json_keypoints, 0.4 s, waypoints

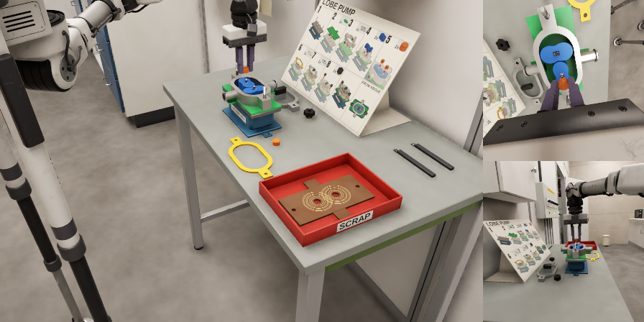R 711 -157 155, -1 0 -100, -94 33 1, 19. Camera -76 -941 633, 56 58 -58, 70 -71 -3
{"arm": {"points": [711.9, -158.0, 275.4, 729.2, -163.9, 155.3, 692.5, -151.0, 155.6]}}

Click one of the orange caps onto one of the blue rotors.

{"arm": {"points": [713.2, -157.7, 265.4, 722.4, -161.3, 145.4, 703.6, -154.5, 145.5]}}
